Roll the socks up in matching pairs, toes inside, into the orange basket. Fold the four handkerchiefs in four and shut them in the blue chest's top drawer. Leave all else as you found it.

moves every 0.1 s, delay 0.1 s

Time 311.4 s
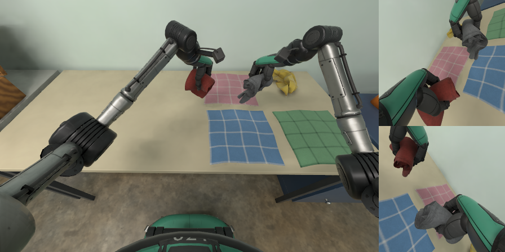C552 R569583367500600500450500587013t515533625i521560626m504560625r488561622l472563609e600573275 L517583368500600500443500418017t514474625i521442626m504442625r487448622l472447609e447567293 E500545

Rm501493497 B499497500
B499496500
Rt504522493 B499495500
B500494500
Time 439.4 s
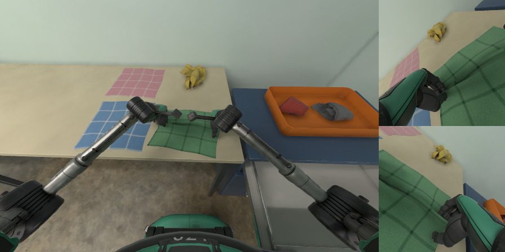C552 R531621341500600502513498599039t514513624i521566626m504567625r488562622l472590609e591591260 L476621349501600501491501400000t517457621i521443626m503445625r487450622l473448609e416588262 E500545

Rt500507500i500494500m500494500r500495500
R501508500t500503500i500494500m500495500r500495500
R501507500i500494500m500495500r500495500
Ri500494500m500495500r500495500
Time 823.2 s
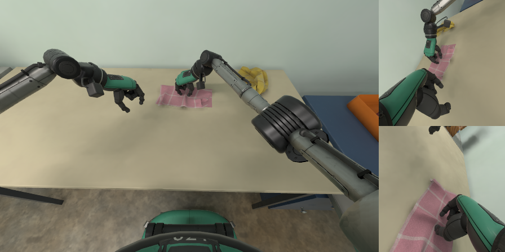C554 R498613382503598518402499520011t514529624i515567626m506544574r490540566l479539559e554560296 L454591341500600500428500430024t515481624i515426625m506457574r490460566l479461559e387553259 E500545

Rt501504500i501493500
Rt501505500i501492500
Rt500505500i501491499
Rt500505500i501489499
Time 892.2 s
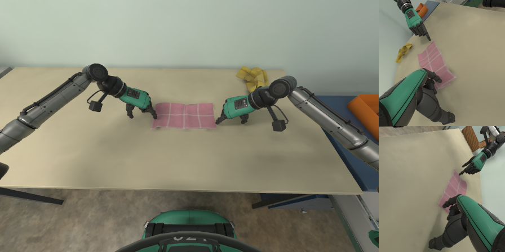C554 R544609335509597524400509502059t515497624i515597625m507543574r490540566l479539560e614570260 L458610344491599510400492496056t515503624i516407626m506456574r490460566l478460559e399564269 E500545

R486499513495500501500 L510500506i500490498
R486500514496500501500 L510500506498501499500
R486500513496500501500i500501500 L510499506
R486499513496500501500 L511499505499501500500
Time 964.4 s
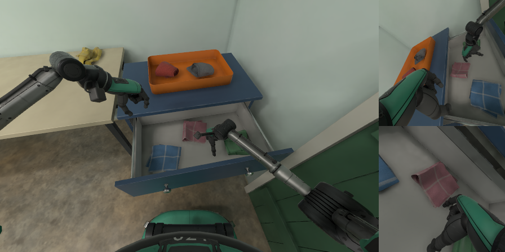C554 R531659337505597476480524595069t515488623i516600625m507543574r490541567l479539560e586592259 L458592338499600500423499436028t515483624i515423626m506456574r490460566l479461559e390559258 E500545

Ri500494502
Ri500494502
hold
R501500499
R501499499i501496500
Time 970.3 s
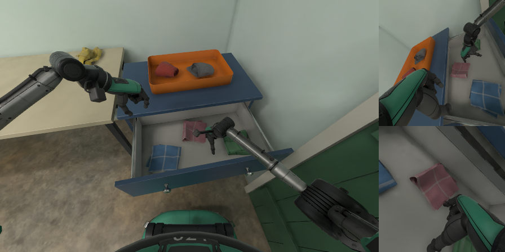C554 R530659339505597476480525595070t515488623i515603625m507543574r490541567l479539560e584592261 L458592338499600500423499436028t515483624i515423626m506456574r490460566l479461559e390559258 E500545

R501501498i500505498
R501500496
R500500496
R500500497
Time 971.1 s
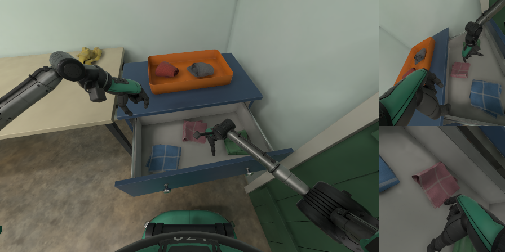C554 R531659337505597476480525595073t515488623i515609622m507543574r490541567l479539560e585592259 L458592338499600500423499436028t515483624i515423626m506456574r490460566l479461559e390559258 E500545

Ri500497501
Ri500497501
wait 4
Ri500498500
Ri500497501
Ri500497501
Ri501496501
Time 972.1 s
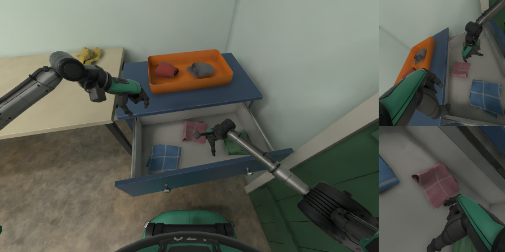C554 R531659337505597476480525595071t515488623i515604624m507543574r490541567l479539560e585592259 L458592338499600500423499436028t515483624i515423626m506456574r490460566l479461559e390559258 E500545

Ri501496501
Ri501496501
Ri500497501
Ri500496501
Ri500496501
hold
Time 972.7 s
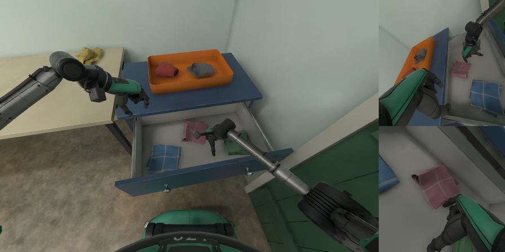C554 R531659337505597476480525595068t515488623i516598625m507543574r490541567l479539560e585592259 L458592338499600500423499436028t515483624i515423626m506456574r490460566l479461559e390559258 E500545

Ri500497501
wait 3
Ri500499500
hold
Ri500501500
hold
R500501498
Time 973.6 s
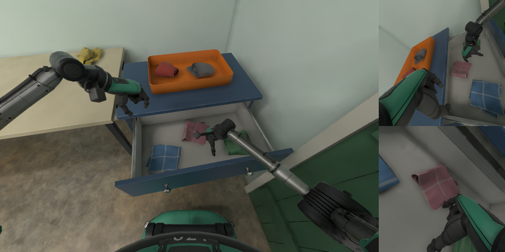C554 R531659337505597476480525595067t515488623i515596626m507543574r490541567l479539560e585592259 L458592338499600500423499436028t515483624i515423626m506456574r490460566l479461559e390559258 E500545

R500501497i500501499
R500500496i500501499
R500500495i500501499
R500501495
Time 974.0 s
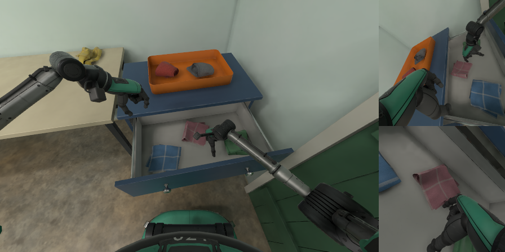C554 R530659336505597476480525595068t515488623i515598625m507543574r490541567l479539560e586593258 L458592338499600500423499436028t515483624i515423626m506456574r490460566l479461559e390559258 E500545

R500501496i501500500
R500500496i501498501
R500500495i501497501
R499500495i500496501
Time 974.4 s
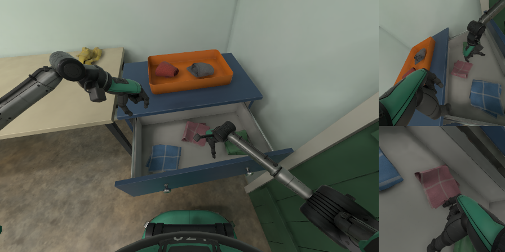C554 R531659334506597476481525595068t515488623i516599625m507543574r490541567l479539560e586593257 L458592338499600500423499436028t515483624i515423626m506456574r490460566l479461559e390559258 E500545

R499501496i500496501
R500501497
Ri500497501
hold
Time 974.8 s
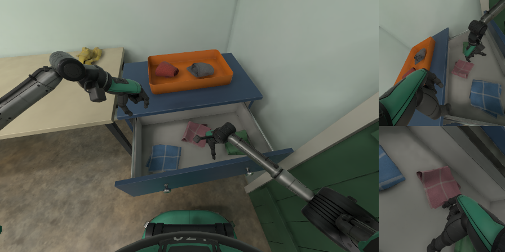C554 R530659333505597476481525595067t515488623i516596626m507543574r490541567l479539560e587593256 L458592338499600500423499436028t515483624i515423626m506456574r490460566l479461559e390559258 E500545

hold
Ri500499500
hold
Ri501500500 Lt501500500i500498500
Ri500501500 Lt521489500i501489500m499500510r500500502
Lt545468490i503466494m498483538r499499520l500500509
Ri500501500 Lt550448474i508446480m497435549r496468550l495488534
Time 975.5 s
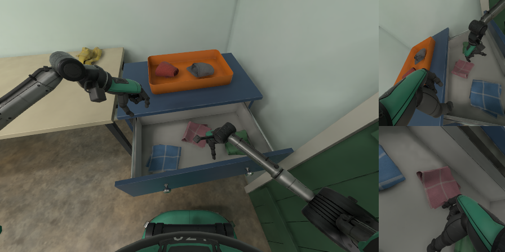C554 R530659333505597476480525595067t515488623i515595626m507543574r490541567l479539560e587593256 L458592338499600500423499436026t529477625i516415626m506457582r490461568l479461560e390559258 E500545

Lt528437459i509450474m499403521r493415541l485451542
R500501500i500502499 Lt500444458i508475483m500412486r493399505l480423518
Lt485465475i504491492l486436494
Ri500503499 Lt490487491i502495495m501490491r500484490l493472488
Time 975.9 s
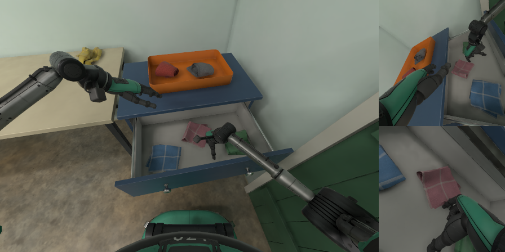C554 R530659333505597476480525595067t515488623i515596626m507543574r490541567l479539560e587593256 L458592338499600500423499436032t568405578i526362602m504354610r483368609l461399601e390559258 E500545

Lt496501504i501501501m500514510r501503502l498492494
Ri501502500 Lt494509512i502514513m500563521r502539519l501510507
Ri501501500 Lt486515516i502522517m501600490r505585501l510552511
Ri501500500 Lt477519514i502523516m501586448r507592458l518577483
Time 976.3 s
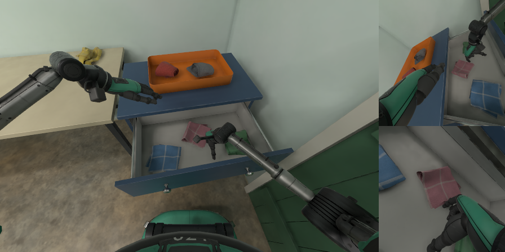C554 R530659333505597476480525595068t515488623i516597626m507543574r490541567l479539560e587593256 L458592338499600500423499436008t556404584i528368608m504395626r484387618l460392598e390559258 E500545

Lt480514507i501515508m502542445r505556442l516559456
Lt487507503i500510505r502513457l511522455
Ri500499500 Lt496502501
Lt499502501m500499494r500499494
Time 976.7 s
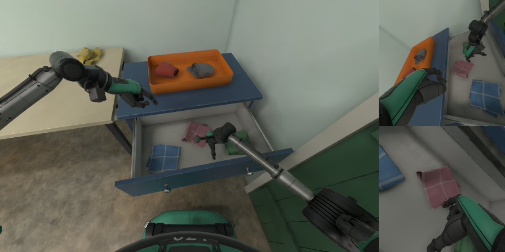C554 R530659333506597476481525595067t515488623i516597626m507543574r490541567l479539560e587593256 L458592338499600500423499436000t533420595i529388621m505460569r490463562l478463559e390559258 E500545

Lt500502500i500501500l500500497
Ri500498501 L504505500500502499500
L511516499501505498500
Ri500497501 L516526498501508497500
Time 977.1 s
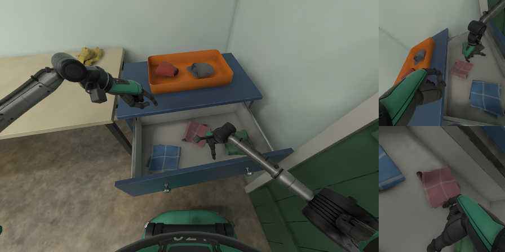C554 R530659333505597476481525595067t515488623i516597626m507543574r490541567l479539560e587593256 L459594338499600500422499438000t533422595i529390621m505459564r490463559l478463554e390560259 E500545

L518529498502509497500
L518529499502509497500
Ri500499500 L518529499502508497500
L518529498502509497500
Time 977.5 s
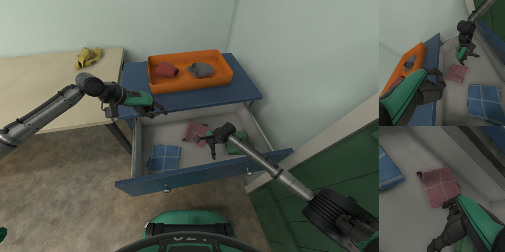C554 R530659333505597476480525595067t515488623i515595626m507543574r490541567l479539560e587593256 L466604337503600502415504447000t533422595i529390621m505459564r490463559l478463554e393566259 E500545

L518528498502509496500
Ri501500500 L518528499501509496500
L518529499501509497500
L518528499502508497500
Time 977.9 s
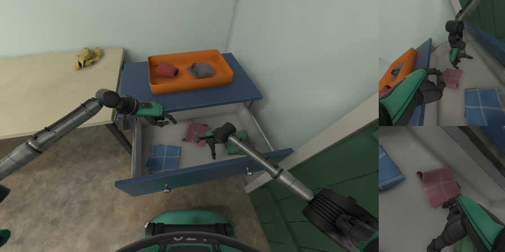C554 R530659333506597476480525595067t515488623i516596626m507543574r490541567l479539560e587593256 L475618337509600503409509460000t533422595i529390621m505459564r490463559l478463554e398572260 E500545

L518528498502508497500
L519529499502507497500
L521530501
L522530502
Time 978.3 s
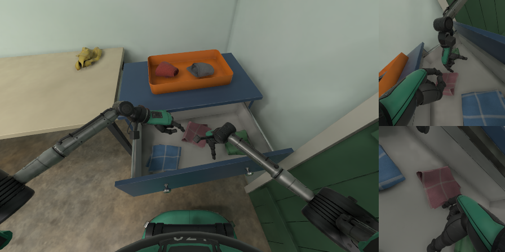C554 R530659333506597476481525595067t515488623i516596626m507543574r490541567l479539560e587593256 L483631337513599504405514471000t533422595i529390621m505459564r490463559l478463554e405578262 E500545

L523530503
Ri499500500 L523530502
L523530502
L523530502
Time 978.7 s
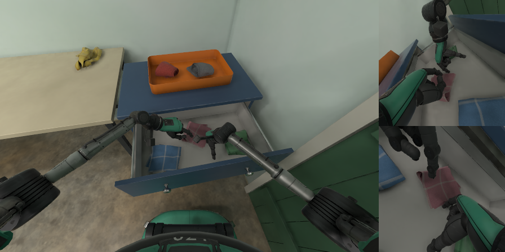C554 R530659333506597476481525595067t515488623i516596626m507543574r490541567l479539560e587593256 L492642338514599504405514471000t533422595i529390621m505459564r490463559l478463554e414584264 E500545

L523530503
Ri501500500 L519526502
L512519501
L506513501
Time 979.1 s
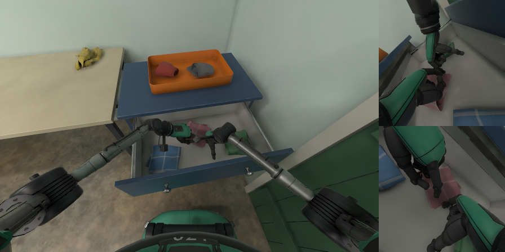C554 R530659333505597476480525595067t515488623i515596626m507543574r490541567l479539560e587593256 L501655339514599504405514471000t533422595i529390621m505459564r490463559l478463554e425588266 E500545

L504511501
L504511501
L504512501
L503509501
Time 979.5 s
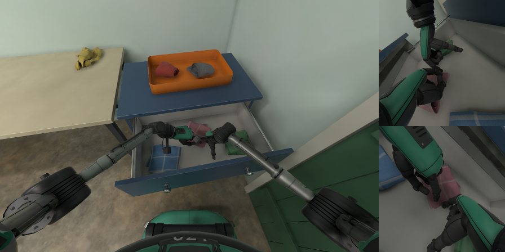C554 R530659333506597476481525595067t515488623i516596626m507543574r490541567l479539560e587593256 L503660339514599504406514470000t533422595i529390621m505459564r490463559l478463554e429589267 E500545

hold
L501501500
L500500500
hold
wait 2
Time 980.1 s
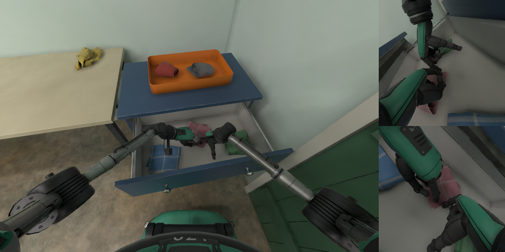C554 R530659333505597476481525595067t515488623i516596626m507543574r490541567l479539560e587593256 L504662339514599504406514470000t533422595i529390621m505459564r490463559l478463554e431590267 E500545

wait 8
Ri500499500
hold
hold
hold
hold
hold
Ri500499501
Ri500498501
hold
Ri500499500
Ri500500499
Ri500501500
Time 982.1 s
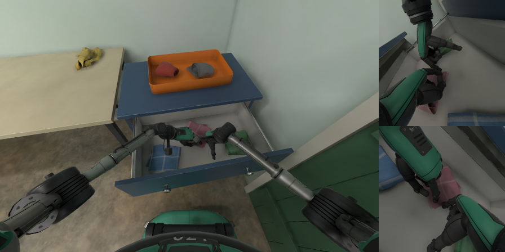C554 R530659333505597476480525595066t515488623i515595626m507543574r490541567l479539560e587593256 L504662339514599504406514470000t533422595i529390621m505459564r490463559l478463554e431590267 E500545

Ri500501500
hold
hold
Ri500502499
hold
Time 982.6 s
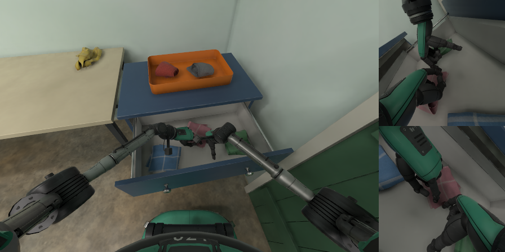C554 R530659333505597476480525595067t515488623i515596626m507543574r490541567l479539560e587593256 L504662339514599504406514470000t533422595i529390621m505459564r490463559l478463554e431590267 E500545

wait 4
Ri501501500
Ri501500500
hold
Ri500499501
hold
hold
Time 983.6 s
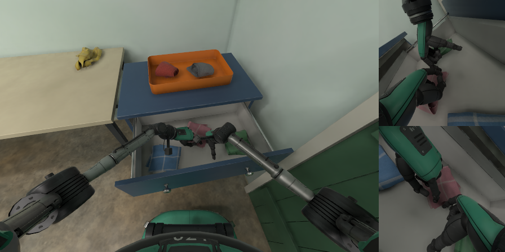C554 R530659333505597476481525595067t515488623i516596626m507543574r490541567l479539560e587593256 L504662339514599504406514470000t533422595i529390621m505459564r490463559l478463554e431590267 E500545

hold
Ri500501500
Ri500502499
hold
Ri501504499
L500501500
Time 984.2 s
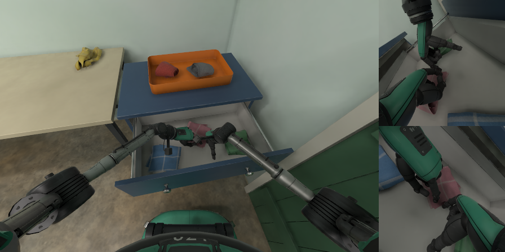C554 R530659333505597476480525595067t515488623i515596626m507543574r490541567l479539560e587593256 L504662339514599504406514470000t533422595i529390621m505459564r490463559l478463554e431590267 E500545

L501502500
L501503499
Ri500501499 L501504499
L500504499
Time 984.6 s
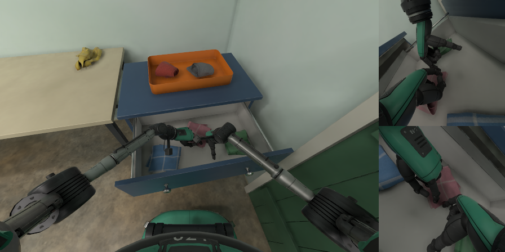C554 R530659333505597476480525595068t515488623i516598626m507543574r490541567l479539560e587593256 L504663339514599504406514470000t533422595i529390621m505459564r490463559l478463554e432590267 E500545

L501504499
L501504499
Ri500500501
Ri500499501
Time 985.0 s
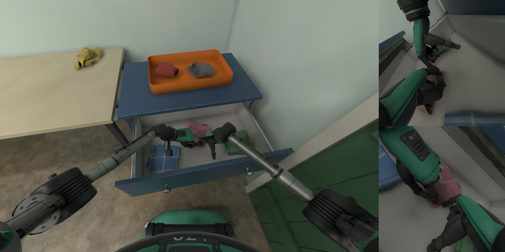C554 R530659333505597476480525595068t515488623i516599625m507543574r490541567l479539560e587593256 L504665339514599504406514470000t533422595i529390621m505459564r490463559l478463554e433590267 E500545

Ri500498501
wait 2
Ri499500500 L500500500
L500501500
Ri500501499 L500502500
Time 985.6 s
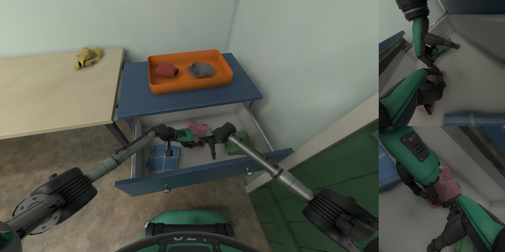C554 R530659333505597476480525595068t515488623i515598626m507543574r490541567l479539560e587593256 L505665339514599504406514470000t533422595i529390621m505459564r490463559l478463554e433591267 E500545

hold
Ri500502499
L500501500
Ri500501500
Ri500499500 L500501500
Li500501501
hold
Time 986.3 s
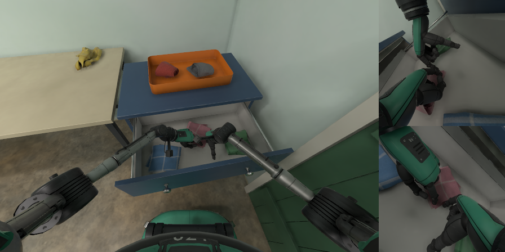C554 R530659333505597476480525595068t515488623i515599625m507543574r490541567l479539560e587593256 L505666339514599504406515470000t533422595i529389621m505459564r490463559l478463554e433591267 E500545

Ri500498501 Li500502501
Ri500497501 L500501500500501501500
Ri500496501 L501501501
L503502502
L504502503
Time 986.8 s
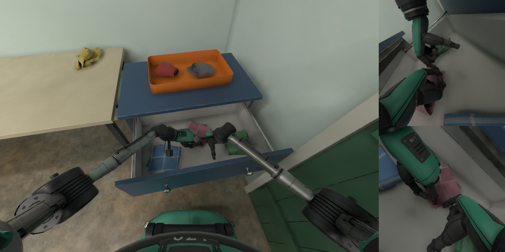C554 R530659333505597476480525595067t515488623i515597626m507543574r490541567l479539560e587593256 L505666339514599504405515471000t533422595i529390621m505459564r490463559l478463554e433591267 E500545

Ri501498501 L503502503i500502500
L503501503i499503501
L503501503
L504502503
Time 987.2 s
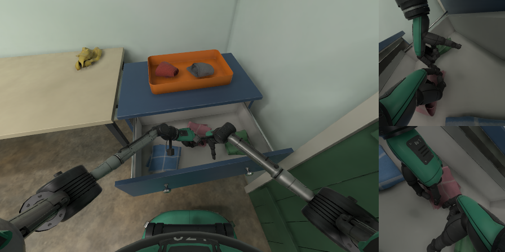C554 R530659333505597476481525595067t515488623i515596626m507543574r490541567l479539560e587593256 L506666340514599504405515471000t533422595i529390621m505459564r490463559l478463554e435590268 E500545

Ri501500500 L503502503
hold
Ri500501499
Ri500502499
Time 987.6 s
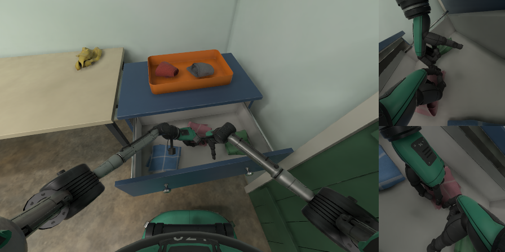C554 R530659333505597476481525595067t515488623i516596626m507543574r490541567l479539560e587593256 L507666341514599504405515471000t533422595i529390621m505459564r490463559l478463554e437590269 E500545

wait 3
Ri501500500
hold
hold
Ri501499501
hold
Ri500498501
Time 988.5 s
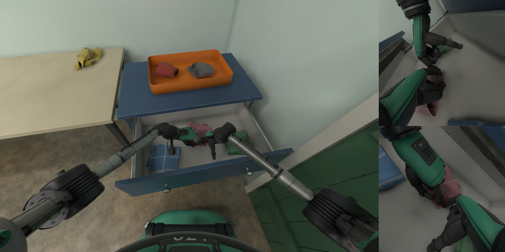C554 R530659333506597476481525595067t515488623i516596626m507543574r490541567l479539560e587593256 L507666341514599504405515471000t533422595i529390621m505459564r490463559l478463554e437590269 E500545

hold
Ri500499500
Ri501500500 Li499502500
Ri501501499
hold
Ri500502500
Ri500501500 Li499502501
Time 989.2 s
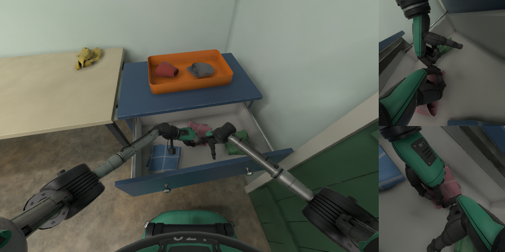C554 R530659333505597476481525595067t515488623i516596626m507543574r490541567l479539560e587593256 L507666341514599504405515471000t533422595i529390621m505459564r490463559l478463554e437590269 E500545

hold
Li499502502
hold
hold
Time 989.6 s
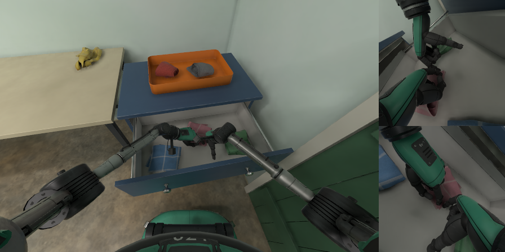C554 R530659333505597476481525595067t515488623i515597626m507543574r490541567l479539560e587593256 L507666341514599504405515471000t533422595i529390621m505459564r490463559l478463554e437590269 E500545

Ri501499500 Li499503501
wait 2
R501497499i500498501
R502493499500499501500
R503491500i500503500
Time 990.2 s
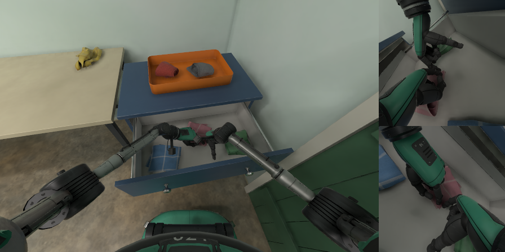C554 R531658332505597476480525595067t515488623i516596626m507543574r490541567l479539560e587593256 L508666341514599504405515471000t533422595i529390621m505459564r490463559l478463554e437590269 E500545

R503491500i500508498
R502491500i500509498
R502491501
R504492508
